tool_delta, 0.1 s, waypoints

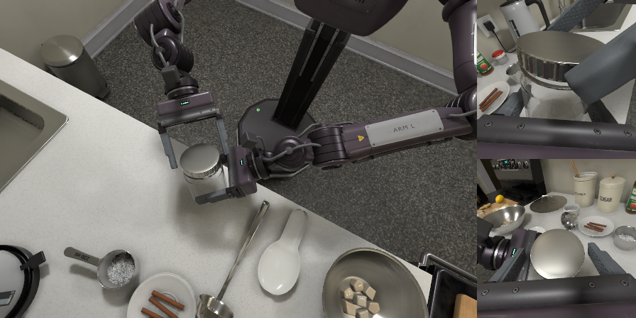R -46 467 195, 28 37 -88, -96 7 -28, 99. L -45 544 163, -90 38 -20, -6 35 94, 85. Camera 652, 7 92 38, 100 -7 0

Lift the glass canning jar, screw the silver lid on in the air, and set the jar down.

R503500501516469479500 L499500500500500500490
